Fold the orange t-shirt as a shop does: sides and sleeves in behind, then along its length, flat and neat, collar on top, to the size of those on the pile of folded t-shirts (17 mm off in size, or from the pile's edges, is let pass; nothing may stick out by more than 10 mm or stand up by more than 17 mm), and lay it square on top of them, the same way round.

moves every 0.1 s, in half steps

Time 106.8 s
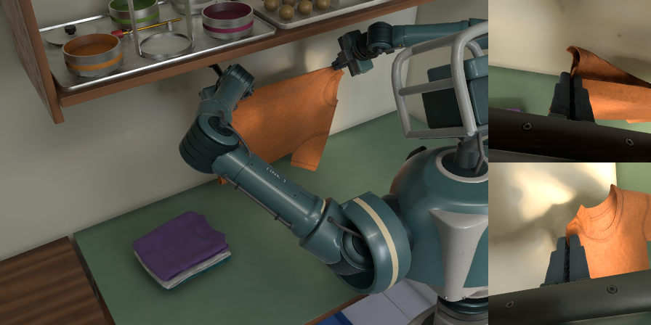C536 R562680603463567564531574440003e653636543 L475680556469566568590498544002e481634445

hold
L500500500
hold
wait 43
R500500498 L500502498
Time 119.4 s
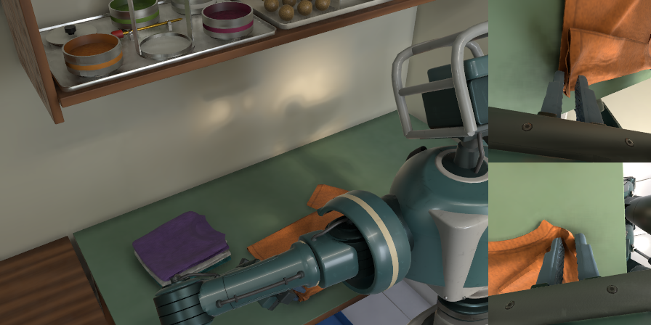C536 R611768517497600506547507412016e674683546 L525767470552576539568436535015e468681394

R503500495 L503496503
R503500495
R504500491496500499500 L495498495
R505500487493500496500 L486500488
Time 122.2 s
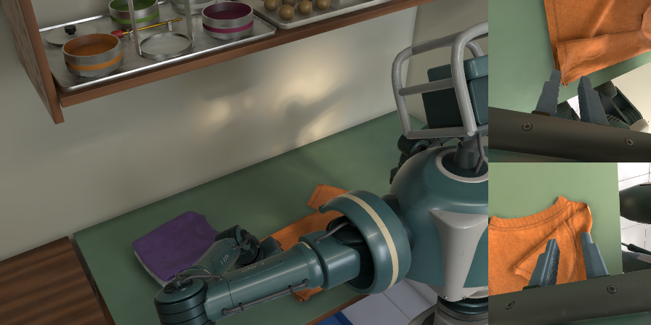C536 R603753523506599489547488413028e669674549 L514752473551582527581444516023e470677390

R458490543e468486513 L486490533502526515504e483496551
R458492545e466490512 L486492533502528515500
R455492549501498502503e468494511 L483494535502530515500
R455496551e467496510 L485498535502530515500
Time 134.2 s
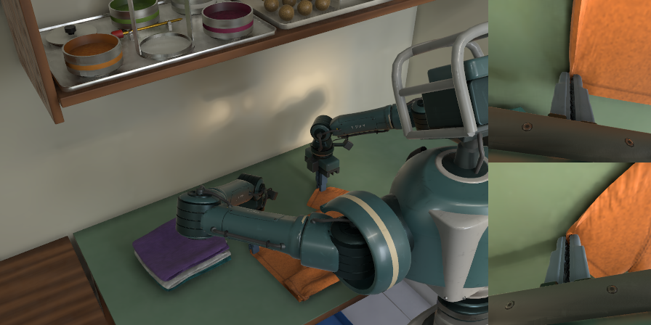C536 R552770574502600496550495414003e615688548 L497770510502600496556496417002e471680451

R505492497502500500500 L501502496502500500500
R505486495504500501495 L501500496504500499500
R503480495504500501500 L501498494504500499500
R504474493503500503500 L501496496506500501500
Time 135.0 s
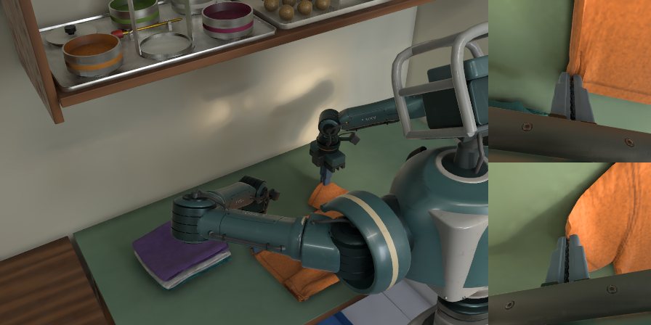C536 R555761570499600502550502414002e624681551 L498768509501600505556503417002e469679446

R515460475507500504500 L501488494510500502500
R515460471507500504500 L504488493512500503500
R518462467507502504500 L504488493512498503500
R519464464509500504500 L504490491512500503500
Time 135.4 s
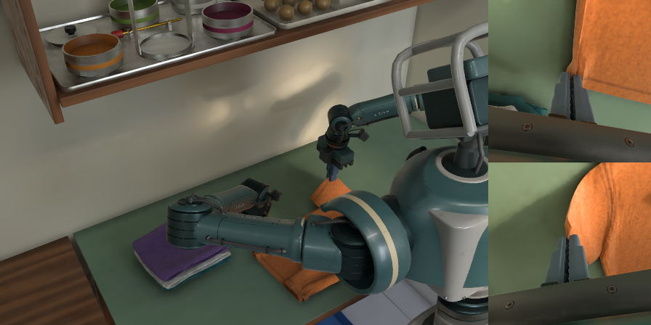C536 R558752564495600507550509414002e632675553 L499765508499599513556511418002e468678441

R521468464509500504500 L505490489512500503500
R522472460507500504500 L507492489512500501500
R525476459507500504500 L507492489510500500500
R525480457507500504500 L507494489510500502500
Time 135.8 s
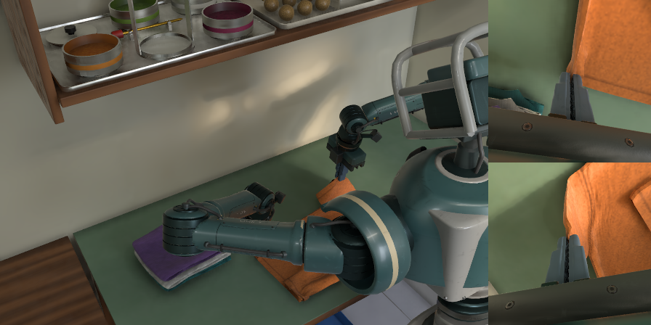C536 R563746556492599514550516415002e639670553 L500763506497598521556519419002e466677436

R525482457507500504500e525480498 L505494489512500503500
R526488455509500504500 L507494489512500501500
R524492454509500504500 L507496489512500501500
R526496453507500504500 L507498487512500503500
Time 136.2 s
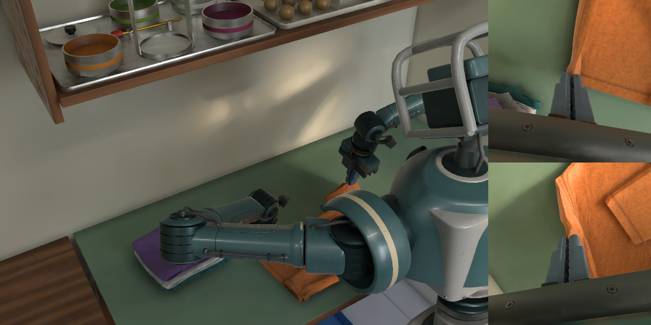C536 R569743547489597520549523416002e645667553 L502762503495596529556527421002e465678431

R526500455507500504500 L505498489510500502500
R526504455507502504500 L505498489510500502500
R525508457507500504500 L507500489512498501500
R523514456509500504500 L507502489512500501500
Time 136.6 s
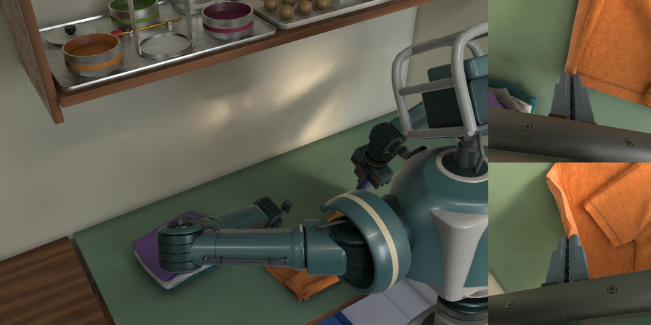C536 R575743537486596525548529417002e648668553 L503762501494593536555534424002e465679427

R523518456509500504500e494510500 L505502489512500503500
R523522458509500504500 L505504489512500503500
R522524462507500504500 L504506491512500503500
R521528464507500504500 L506506493512500501500
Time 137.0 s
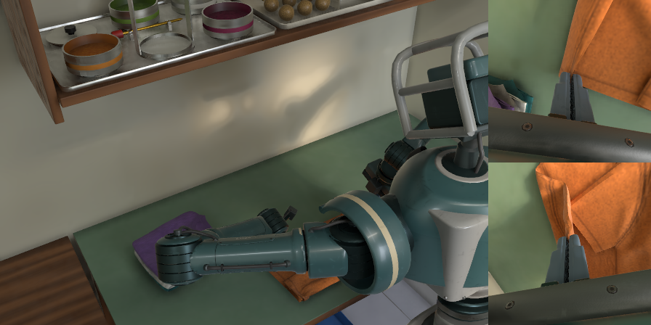C536 R580748529482593531547536419002e647671553 L504762499492589544554541427002e465682422

R518532467509500504500 L506508493512500501500
R518534469509500504500 L504508493512498503500
R515536473507500504500 L504508493510500502500
R512536476507500504500 L503508495510500500500e500506490
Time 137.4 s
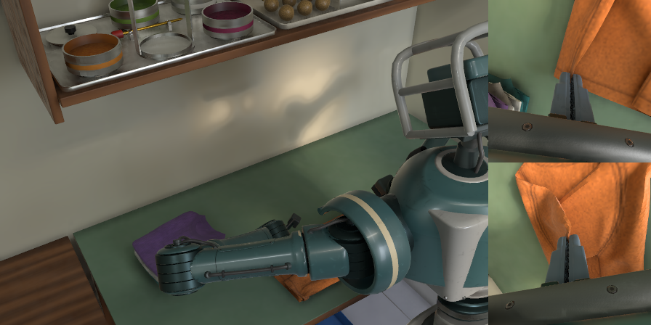C536 R584755522480591536545542421002e643679553 L505764497490585551554548431002e465685419

R511534480507500504500 L503508495510500500500e500506490
R510530484505500503500 L503508497510500502500e502520482
R507528489505500503500 L504508499508500502500e507540471
R504522493 L508506502506500500500e514556462
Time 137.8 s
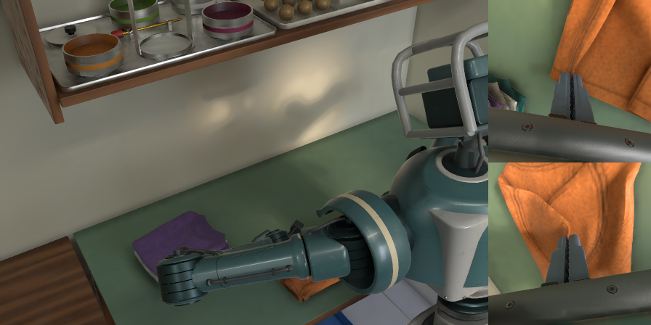C536 R586761519477589540544546423002e641686553 L506766497489581557553553434002e466689415

R503518495504500501500 L504504501506500500500e519564447
R503514497504500501500 L499502498504500501500e525564442
R501514496 L495502497503500503500e529562448
R500512498501500502500 L494504499e530556456
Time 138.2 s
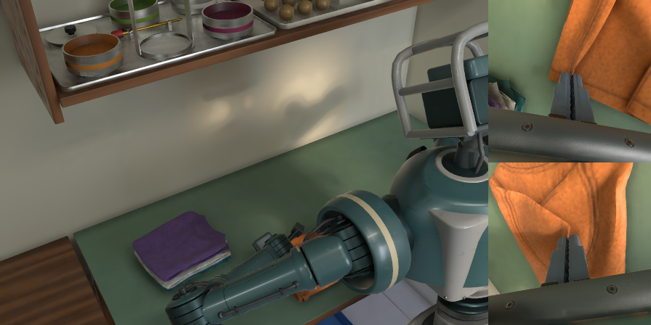C536 R586765518476587542544548424002e639689552 L506766496489580559553555435002e471702405

R500508500 L498504500504498501500e524542469
R502504500502500500500 Le515524481
R500502500
hold
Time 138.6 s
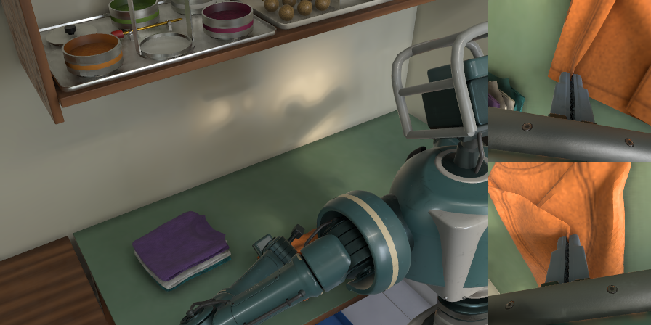C536 R586766518476587543544550425002e639691552 L506767496488579560553556436002e475708400

hold
hold
R500500498 L500500498501500496500
R501500496498500500500 L501500496502502492500
R503500495496500499500 L502502492500502490500
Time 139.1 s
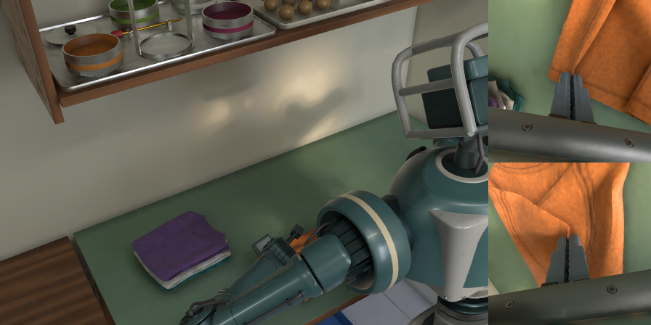C536 R586766517476587543544549425002e639691552 L506767496490579561554555437002e474707400

R503500495 L504502493501502488500
R501502494498500500500 L504500493501502488500
R501502494498500500510 L501500494500500490508
R500500498498500500508
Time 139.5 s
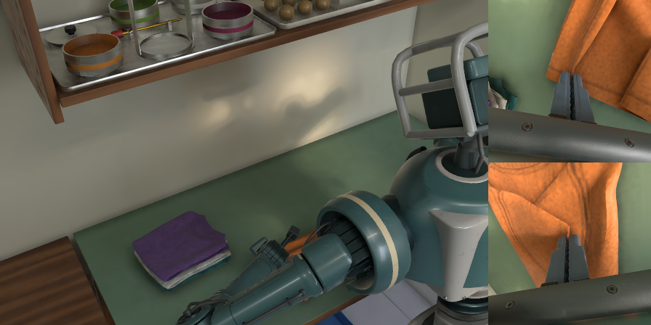C536 R587766516476588541544547424004e639691552 L507767494497579561558551436005e474704397

R500498502498500500512 L500498502500500498511
R497498505 L499498504
R499498504500500500503 L498498501498502500500
R503498497493500496500 L501498494493504496500
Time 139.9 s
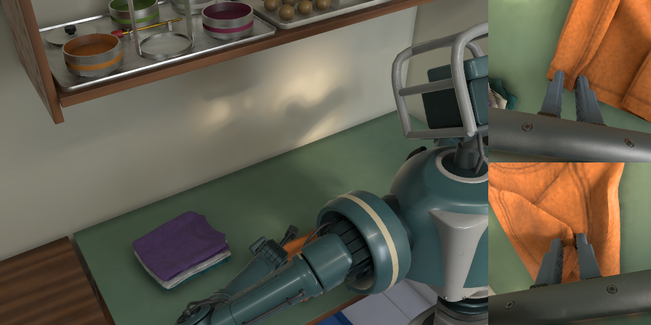C536 R587766516476588540544547423018e640690552 L506767495498579561558550436016e473704397

R507498487485500492500e503482503 L505498487487506493500
R509498482482500489500 L507496481483508492500
R511494480482500489500 L508494477482508491503
R511488480482500489500 L506486477482508491503
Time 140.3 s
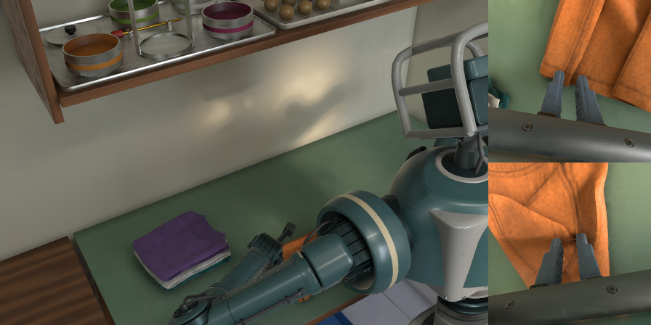C536 R589765513483594530547534419018e641687553 L508766491506585552557539428018e472700398

R509480482480500491500 L503480478482508491500
R507470487480500489500 L498470483483506492500
R506458493482500489500 L491460485482506489500
R500452500482500489500 L486454490482508489500
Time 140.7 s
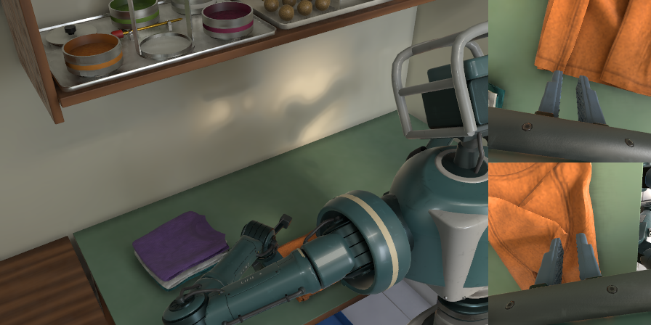C536 R590759510491598517549519415018e644680553 L507760487515590540556526421019e470695398

R496450507482500489500 L483452494482508491500
R495456511480500489500 L484456498482508491500
R496466509482500491500e515466498 L490466500483508492500e495498511
R497482503489500495500 L496482501489504493500e497502512
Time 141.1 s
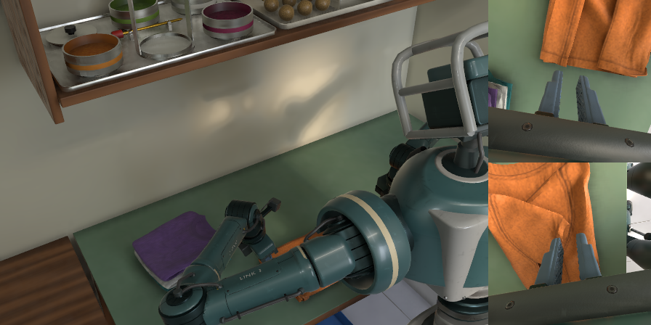C536 R589749512498600503550504413018e648672553 L504750486523593528553512416019e469692400

Le498500508
L500500500
hold
R500500500
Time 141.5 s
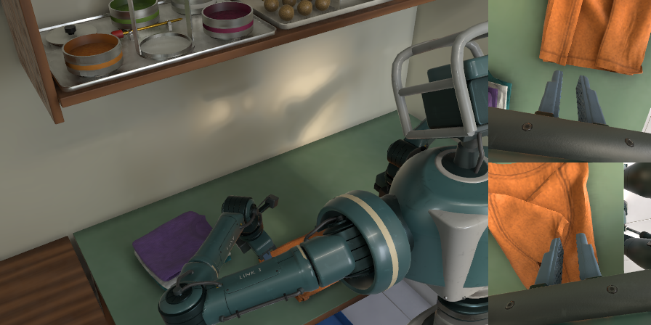C536 R589749512499600502550502413018e648671553 L504750486525593526553509416019e468692401

R498500500500498500500
R496500499500496500500 L500500500500496500500
R492498498500492498500 L501500502498492500500
R489498495500488498500 L501498504498488500500
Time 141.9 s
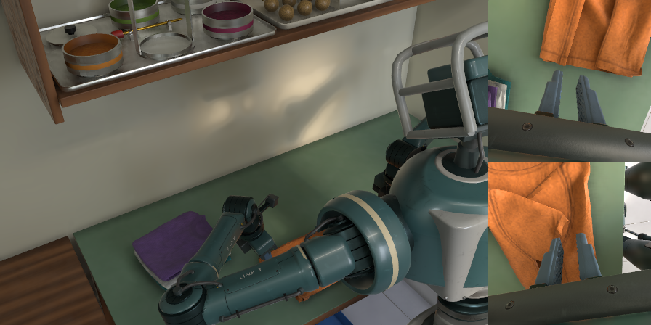C536 R588748512499600502553502415018e647671553 L504750487524594526556508418019e468692401

R483498494502484499500 L500498508496484499500
R477498492502480499503 L500498508495480497500
R473498491502474499500 L500498510495476497500
R472498489502470499500 L499496512493472496503
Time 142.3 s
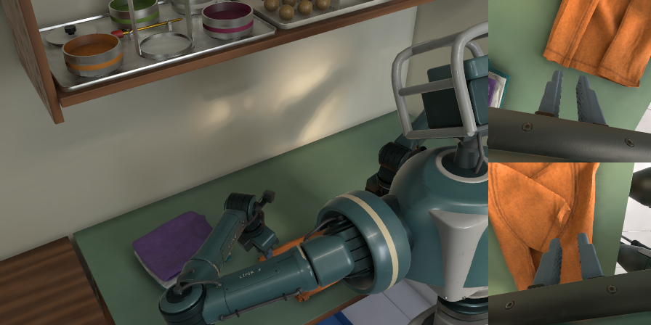C536 R583748510500600503566503425021e640671554 L504749489522594526568505427019e468694403

R468498488503468497500 L501496513493468496500
R464496487503464497500 L501496513493466496500
R462496486503464497500 L499496512491466496500
R462496486503464497500 L501494515491464496500
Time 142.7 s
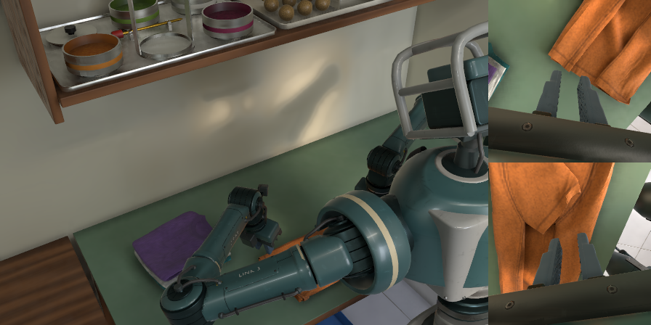C536 R576747507501600506583502445021e629670553 L504748491518595525584498446022e468696407

R462496486503464497500e449486491 L501496515491464496500
R464496487503464497503 L501496515492466498500
R465496485503462497500 L499496512492466498500
R465498485502464499500 L501496513491466496503
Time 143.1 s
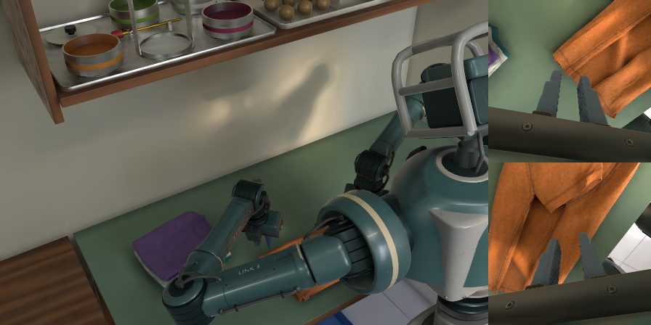C536 R568747504502600508595501470024e619668550 L504747494514596524595494470023e468698411

R462496486502464499500 L501496513491464496500
R462496486505464497500 L501496513491464496500
R462496486505464497500 L501496515493464496500
R462496486503464497503 L499496514493466496500
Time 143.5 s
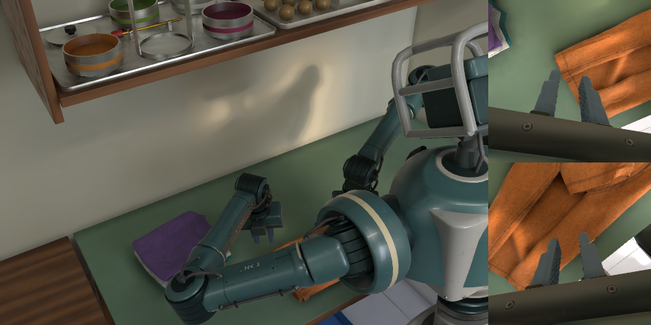C536 R560746501501599511600500496024e609667547 L504746497511597521599489497025e469700417

R464496487502464499500 L501496513491466496500
R464496487502462499500 L501496513491464496503
R462496486503462497500 L501496513491464496500
R462496486503464497500 L501494513493466496500
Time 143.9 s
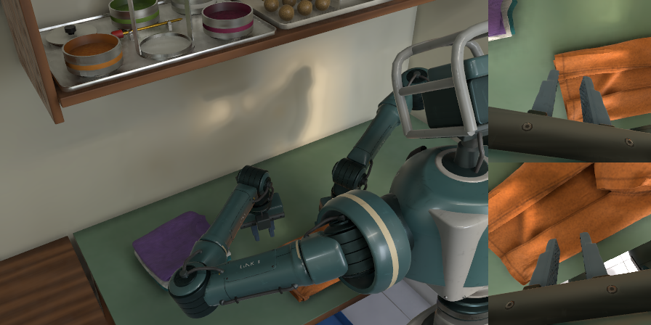C536 R552745498500599513597497523027e602666543 L504746500509598517596487523028e470702422

R462496486503464497500 L501494513493466496500
R462498486505464497500 L501496513491466496500
R462498486504464499500 L501496513491464496500
R462496486502464499503 L501496513491464496500
